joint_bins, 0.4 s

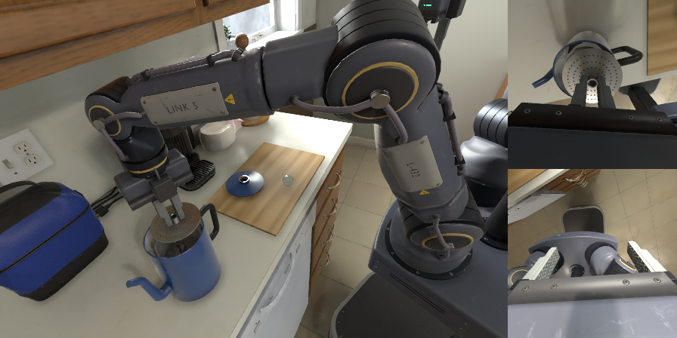R joints -53 -3 -7 94 -14 103 45, 268 -115 345, 0 0 -100, 0 -100 0, 110. L joints 41 16 2 70 -16 81 -38, 377 562 197, 0 0 -100, 0 -100 0, 15. Torso joints 547. Base. Camera 2 613 549, 65 -44 -62, -62 -77 -11

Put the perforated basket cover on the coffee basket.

128 128 128 128 128 128 128 255 131 131 126 122 130 130 123 0 128 128 128 128
